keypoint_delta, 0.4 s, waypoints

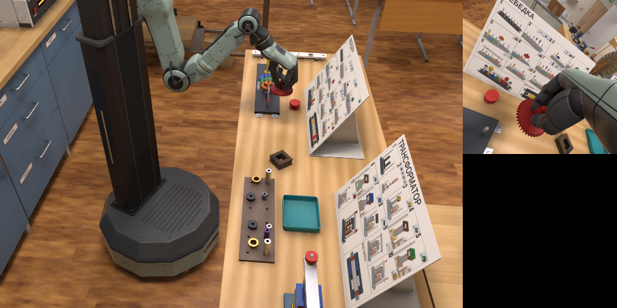R 196 875 1376, 1 100 -1, 97 -1 -24, 6, tips 20 42 148, 31 67 150, 8 68 150, -14 51 68. Base. Camera 1053, 1 66 75, 100 -2 0

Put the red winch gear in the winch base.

R477507594505499501493500504t502513496i498492498m499493497r500500500 B500500500
